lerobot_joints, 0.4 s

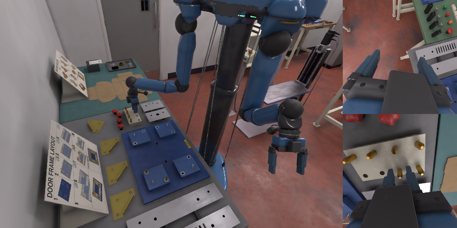R joints 53 -6 105 0 -99 -23, 269 -472 43, 0 0 -100, -50 -86 1, 30. L joints 37 -3 141 1 -103 -1, 394 446 287, 48 34 -81, 57 -82 0, 94. Torso joints 804. Base. Camera 956 311 861, -63 -43 -64, -58 81 3
{"right_j1.pos": 53.4, "right_j2.pos": -6.0, "right_j3.pos": 105.0, "right_j4.pos": -0.3, "right_j5.pos": -98.9, "right_j6.pos": -23.3, "right_grip.pos": 32, "left_j1.pos": 36.9, "left_j2.pos": -2.6, "left_j3.pos": 141.4, "left_j4.pos": 1.2, "left_j5.pos": -102.8, "left_j6.pos": -1.5, "left_grip.pos": 100, "t1.pos": 803.6, "forward.pos": 0.0, "left.pos": 0.0, "turn_left.pos": 0.0}

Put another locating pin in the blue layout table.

{"right_j1.pos": 53.4, "right_j2.pos": -6.0, "right_j3.pos": 105.2, "right_j4.pos": -0.3, "right_j5.pos": -99.0, "right_j6.pos": -23.3, "right_grip.pos": 0, "left_j1.pos": 36.9, "left_j2.pos": -2.6, "left_j3.pos": 141.4, "left_j4.pos": 1.2, "left_j5.pos": -102.8, "left_j6.pos": -1.5, "left_grip.pos": 100, "t1.pos": 803.6, "forward.pos": 0.1, "left.pos": 0.1, "turn_left.pos": 0.0}
